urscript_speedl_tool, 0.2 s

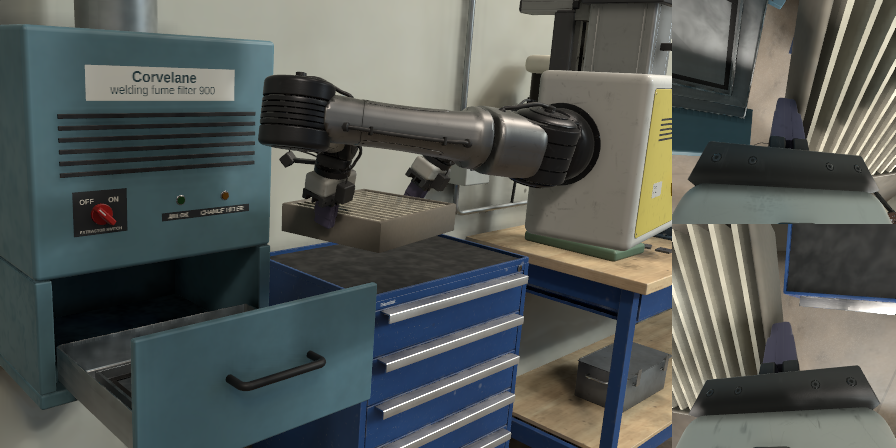R 186 297 1594, -45 88 15, 56 14 82, 0. L -9 298 1352, -10 95 28, 64 -15 75, 0. Base. Camera 550, 1 22 98, 100 -4 0

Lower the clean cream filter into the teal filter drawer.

speedl(in_tool([0.000, 0.000, 0.000, 0.00, 0.00, 0.00]), a=5) # right
rq_move(255) # right
speedl(in_tool([0.000, 0.000, 0.000, 0.00, 0.00, 0.00]), a=5) # left
rq_move(255) # left
set_base([0.004, 0.034, 0.03])
